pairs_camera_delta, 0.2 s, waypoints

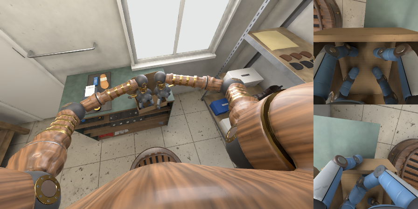R 59 -59 956, 13 40 91, -41 85 -32, 104, tips 0 -25 183, -26 0 113, 0 99 178, -6 17 172. L -99 -11 952, 0 50 86, -90 -37 22, 55, tips 0 37 178, 38 0 179, 0 -38 179, -37 0 178. Base. Camera 840, 0 -50 -87

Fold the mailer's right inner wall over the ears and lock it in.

R: position x=+2 y=+6 z=+4 rotation rx=-0.6 ry=+0.1 rz=-0.8 grip=-16 thumb thumb_x=+0 thumb_y=+21 thumb_z=-10 index index_x=+0 index_y=+0 index_z=+1 middle middle_x=+0 middle_y=-4 middle_z=+1 ring ring_x=+14 ring_y=-12 ring_z=-9 | L: position x=-2 y=+7 z=+13 rotation rx=+0.0 ry=+0.4 rz=+0.6 grip=+9 thumb thumb_x=+0 thumb_y=+7 thumb_z=+3 index index_x=+6 index_y=+3 index_z=+3 middle middle_x=+0 middle_y=-2 middle_z=+1 ring ring_x=-5 ring_y=-1 ring_z=+2 | base forward=+0 left=+0 turn_left=+0.0
